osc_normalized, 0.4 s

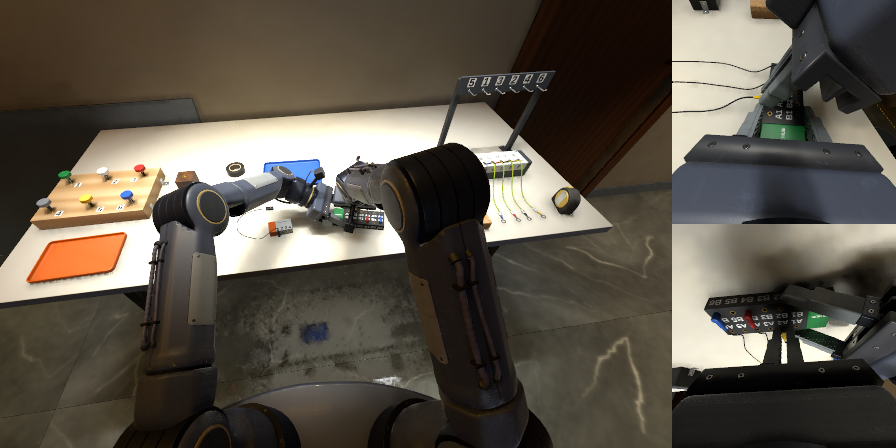R 625 -73 38, 49 -7 -87, 14 99 0, 7. L 608 -54 17, -12 -86 -50, -99 14 0, 55. Camera 50 -1 632, 65 -2 -76, -3 -100 0

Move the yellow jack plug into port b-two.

[-0.019, 0.000, 0.090, 0.000, 0.000, 0.000, 1.00, 0.000, 0.000, 0.000, 0.000, 0.000, 0.000, 0.19]
